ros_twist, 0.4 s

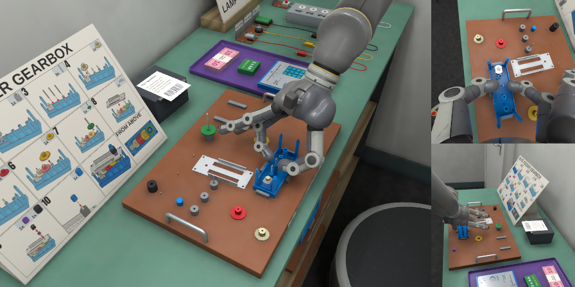R 364 420 63, 7 58 -81, 100 -2 7, 14, tips 0 -20 158, 30 121 160, 0 17 160, -30 121 160. Camera 82 857 624, 51 -50 -70, -73 -68 -5

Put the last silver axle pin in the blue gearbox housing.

twist: {linear: {x: 0.031, y: 0.044, z: 0.085}, angular: {x: 0.00, y: 0.00, z: -0.04}}
gripper: {position: 0.013}
thumb: {thumb_x: 0.000, thumb_y: 0.003, thumb_z: 0.001}
index: {index_x: 0.000, index_y: 0.003, index_z: -0.002}
middle: {middle_x: 0.000, middle_y: 0.000, middle_z: 0.000}
ring: {ring_x: 0.000, ring_y: 0.000, ring_z: 0.000}
